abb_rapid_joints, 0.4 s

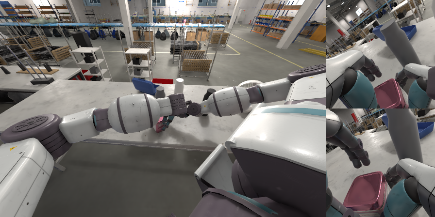R joints 102 93 -134 121 -61 0 -161, 474 -353 975, 15 79 -59, 96 -26 -11, 104, tips 22 -4 153, 30 120 155, 6 120 155. L joints 84 -9 -96 103 32 -106 103, 472 -338 1056, 18 3 -98, -98 6 -17, 96, tips 22 0 153, 30 -116 155, 6 -116 154. Torso joints 567. Head -40 43. Camera 93 -54 1552, 56 -47 -68, -65 -76 0
T_ROB_R: MoveAbsJ [101.8,93.0,-134.0,120.8,-60.9,-0.3,-160.9], vmax, fine, tool0;
T_ROB_R: g_MoveTo 104.4;
T_ROB_R: Set_thumb [21.6,-4.4,153.5];
T_ROB_R: Set_index [30.3,120.5,154.8];
T_ROB_R: Set_middle [6.3,120.4,155.0];
T_ROB_L: MoveAbsJ [84.0,-8.8,-95.8,103.3,31.7,-105.7,102.5], vmax, fine, tool0;
T_ROB_L: g_MoveTo 96.1;
T_ROB_L: Set_thumb [21.5,0.5,153.2];
T_ROB_L: Set_index [30.0,-116.1,155.0];
T_ROB_L: Set_middle [6.1,-115.9,154.1];
Set_torso [566.7];
Set_head [-40.4,42.9];

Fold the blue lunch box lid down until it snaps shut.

T_ROB_R: MoveAbsJ [97.0,93.8,-128.2,121.2,-61.4,0.7,-160.2], vmax, fine, tool0;
T_ROB_R: g_MoveTo 104.2;
T_ROB_R: Set_thumb [21.7,-4.6,153.5];
T_ROB_R: Set_index [30.2,120.4,154.8];
T_ROB_R: Set_middle [6.4,120.3,154.9];
T_ROB_L: MoveAbsJ [86.3,-8.5,-92.1,98.7,34.2,-106.6,101.6], vmax, fine, tool0;
T_ROB_L: Set_thumb [21.6,0.2,153.2];
T_ROB_L: Set_index [29.9,-115.8,154.9];
T_ROB_L: Set_middle [6.1,-116.1,154.1];
